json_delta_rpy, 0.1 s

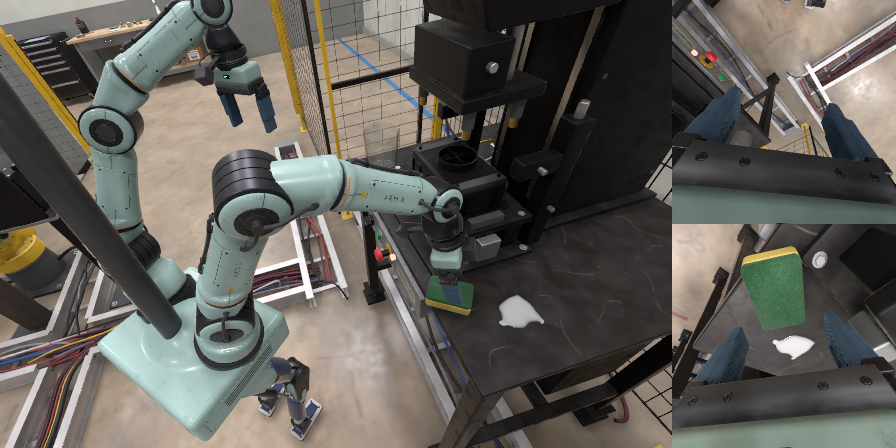R 267 -548 69, 10 -26 -96, 99 15 6, 88. L 292 -57 342, 0 0 -100, 0 100 0, 94. Camera -156 -587 628, 57 45 -69, 50 -85 -14

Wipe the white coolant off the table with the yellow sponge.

{"right": {"position": {"x": 0.0, "y": 0.2, "z": -10.0}, "rotation": {"roll": -0.8, "pitch": 0.0, "yaw": 0.0}}}
